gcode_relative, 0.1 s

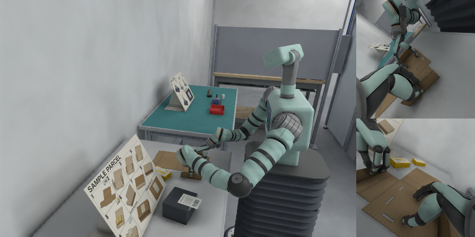R 420 41 16, 5 35 -94, 100 0 5, 50, tips 13 8 105, 18 71 105, 3 71 105. L 434 177 29, 0 -4 -100, 0 100 -4, 0, tips 13 -32 103, 17 -40 103, 2 -41 104. Base. Camera 263 1248 787, 21 -90 -38, -97 -23 2

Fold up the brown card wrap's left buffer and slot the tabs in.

T1 G91 G1 X0.0 Y0.0 Z0.0 A0.0 B0.0 C0.0 S53.8
T2 G91 G1 X-0.9 Y-2.0 Z-0.6 A3.9 B0.1 C-0.1 S0.0
